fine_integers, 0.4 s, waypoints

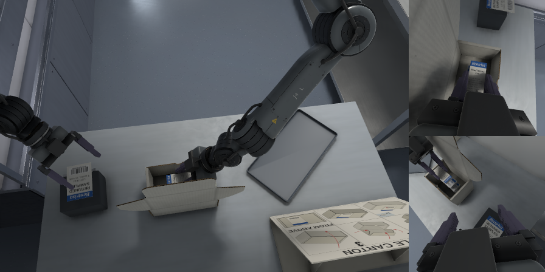R 459 -144 1063, 27 58 -77, 91 -41 0, 94. L 425 113 974, 16 -59 -79, -96 -27 0, 39. Base. Camera 691 207 1792, -45 -5 -89, -12 99 0
45948,-14351,106340,-22264,-14373,-8141,9400,42489,11314,97397,21060,-16042,7216,3889,0,0,0

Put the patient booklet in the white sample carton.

45941,-14339,106339,-22245,-14399,-8164,9400,42564,11246,96615,21080,-16013,7203,3217,1,16,-3
